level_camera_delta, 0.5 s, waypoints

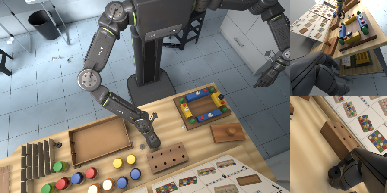R 44 872 145, 0 100 0, 58 0 -81, 15, tips 12 19 105, 12 58 106, 5 36 62, -8 34 56, -18 33 50. L 640 770 458, 0 100 0, 65 0 76, 26, tips 13 -12 105, 13 -65 105, 5 -37 62, -8 -33 55, -18 -33 50. Base. Camera 845, -1 90 44, 100 1 0

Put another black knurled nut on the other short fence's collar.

R501492500500500500485t501510498i502490497m500500495r500500496l501501497 L500500500500500500500t500501500m500500500r500500500l500500500 B500500500
